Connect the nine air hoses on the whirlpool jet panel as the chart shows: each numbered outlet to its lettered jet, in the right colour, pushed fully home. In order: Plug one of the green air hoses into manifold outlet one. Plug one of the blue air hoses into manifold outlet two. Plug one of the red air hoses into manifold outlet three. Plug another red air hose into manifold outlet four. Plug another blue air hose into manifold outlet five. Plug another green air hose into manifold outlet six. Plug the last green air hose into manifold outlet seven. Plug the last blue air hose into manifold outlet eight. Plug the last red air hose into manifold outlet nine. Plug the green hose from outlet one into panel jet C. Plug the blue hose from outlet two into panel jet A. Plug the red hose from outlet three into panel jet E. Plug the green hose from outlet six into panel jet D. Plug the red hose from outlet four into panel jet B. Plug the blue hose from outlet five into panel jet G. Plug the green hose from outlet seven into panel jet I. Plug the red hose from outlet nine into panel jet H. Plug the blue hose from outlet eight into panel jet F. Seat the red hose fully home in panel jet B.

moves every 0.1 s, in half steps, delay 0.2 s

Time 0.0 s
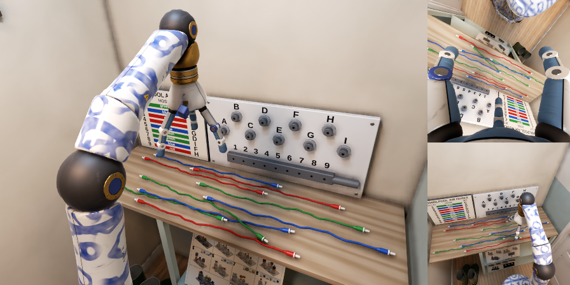C530 R476585396500600501413500549142t500418647i571541647m429541647e445564333

hold
R500494500
R500480500e500482500
R500466500e499464498
R500454500e501458502
R500448500e505460506
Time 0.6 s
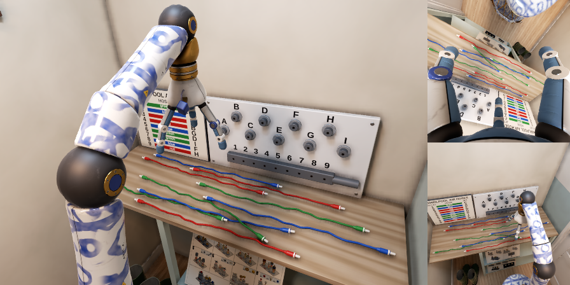C530 R476582396500600501413500549142t500418647i571541647m429541647e446563333

R500456500e501460502
R502460499e500460500
R500466500e498460497
R500480500e494464492
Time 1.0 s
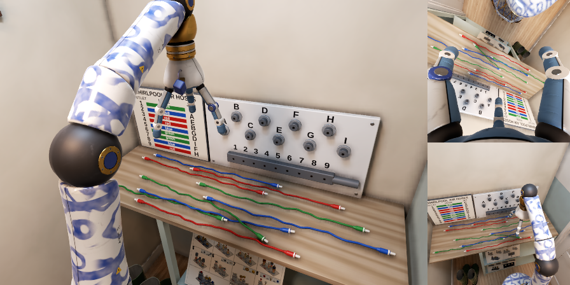C530 R476571396500600501413500549142t500418647i571541647m429541647e446553334

hold
R500498500
hold
hold
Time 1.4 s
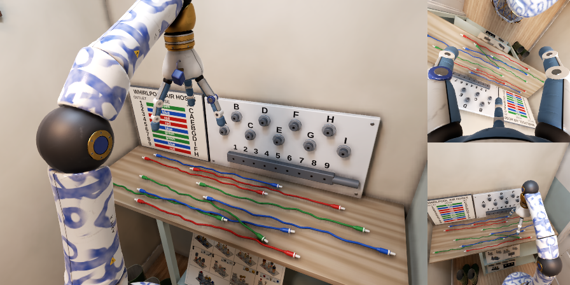C530 R476568396500600501413500549142t500418647i571541647m429541647e445546333

hold
B502500500
B507501500
B514502500
